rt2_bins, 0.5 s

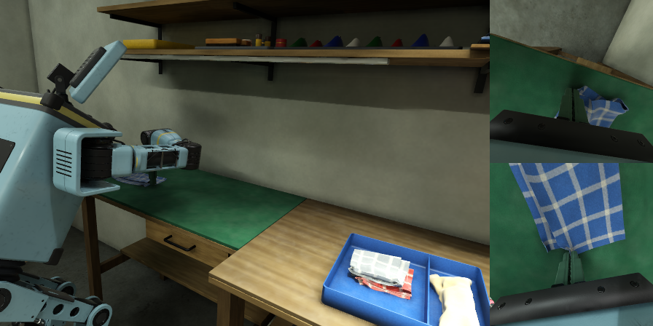R 514 -21 22, 4 2 -100, 100 1 4, 2. L 484 249 22, 5 -2 -100, 100 5 5, 2. Base. Camera -477 -1053 513, 84 47 -27, 50 -86 5

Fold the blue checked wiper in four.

0 131 128 145 128 128 128 253 131 128 145 128 129 128 255 128 128 128
